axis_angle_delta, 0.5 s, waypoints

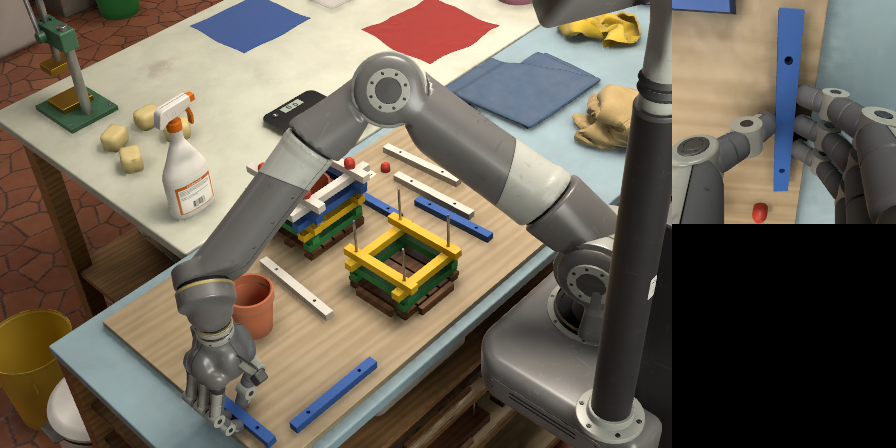R 478 403 38, 0 0 -100, 0 100 0, 14, tips 0 -19 175, 30 19 178, 0 19 177, -30 19 177. Base. Camera -416 905 1244, 58 -50 -64, -70 -71 -9

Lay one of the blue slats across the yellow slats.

position: 0.0 -0.1 1.4; gripper: 0.0; thumb: 0.0 2.1 -0.9; index: 0.0 -1.2 -0.4; middle: 0.0 -1.2 -0.4; ring: 0.0 -1.3 -0.4
base: 0.0 0.0 0.0
